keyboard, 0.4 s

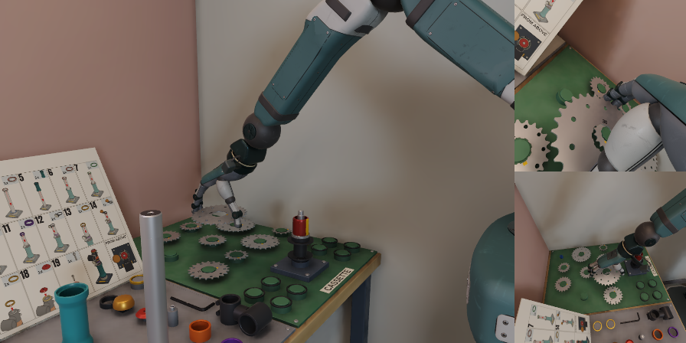R -93 292 902, -3 100 3, -75 -4 66, 96, tips 15 -19 118, 21 113 120, 4 113 121. Base. Camera 405, 0 20 98, 100 1 0

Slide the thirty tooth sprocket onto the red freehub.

> d66 r35 s14 e3
